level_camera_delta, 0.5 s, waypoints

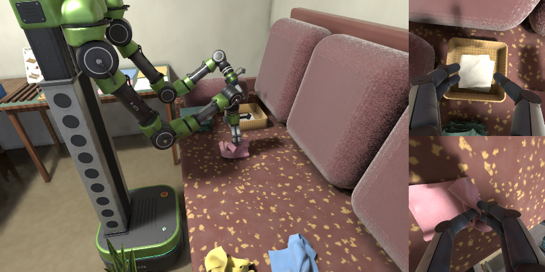R 120 670 959, 12 91 -40, 2 -40 -92, 0, tips 0 -6 145, 12 8 146, -12 6 147. L 183 572 1288, 49 87 7, 15 0 -99, 60, tips 0 39 145, 12 -38 146, -12 -38 146. Base. Camera 1454, -3 55 84, 100 5 0

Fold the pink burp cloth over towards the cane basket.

R497521542475500499500t500527483i500480490m500479489 L500500500500501500501t500500500i500500500m500500500 B500500500
